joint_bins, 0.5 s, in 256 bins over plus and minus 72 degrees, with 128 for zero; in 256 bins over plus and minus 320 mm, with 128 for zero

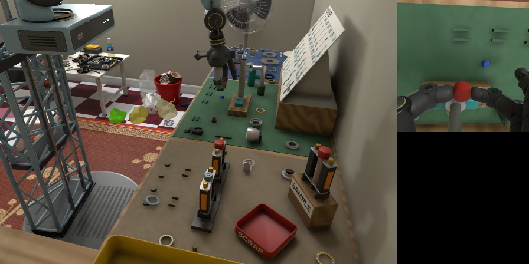R joints -32 49 -7 118 20 5 -73, 602 252 845, 17 2 -99, 16 99 4, 22, tips 0 -25 157, 30 95 176, 0 20 160, -30 100 174. Torso joints 620. Base. Camera 634 -916 1359, -10 84 -54, 99 12 0

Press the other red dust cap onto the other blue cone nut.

157 119 135 147 121 118 126 13 128 128 128 128 128 128 128 128 128 128 126 129 128 128 128 128
